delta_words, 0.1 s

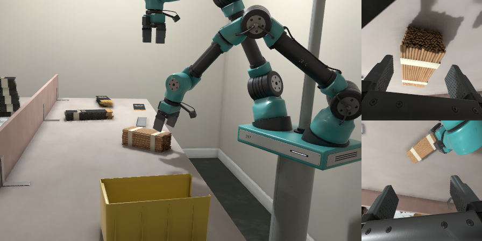R -112 19 1638, 0 100 0, 58 0 -82, 94. L -51 364 1577, -26 95 14, -48 0 -88, 94. Camera 472, 1 21 98, 100 -5 0

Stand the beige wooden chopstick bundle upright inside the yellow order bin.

R right 0 L left 3 down 11 away 2 tipaway 1
